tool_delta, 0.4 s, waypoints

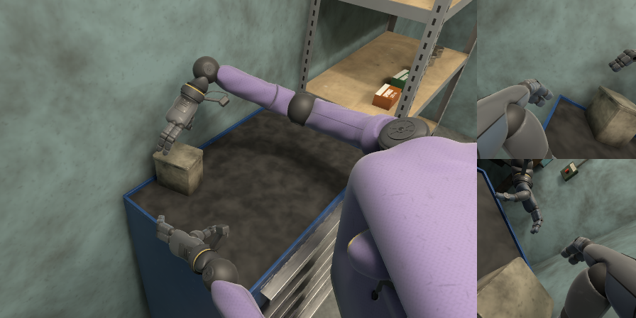R -148 620 804, -32 95 -1, -39 -14 -91, 83, tips 17 -28 93, 26 108 95, 7 108 95. L -99 717 594, 7 41 91, 100 4 -9, 83, tips 17 26 95, 26 -107 97, 7 -107 97. Camera 783, 2 65 76, 100 -3 0

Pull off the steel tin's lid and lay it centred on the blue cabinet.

R521488537499518504500t500500500i500500501m500500501 L500500500t500500500i500500500m500500500
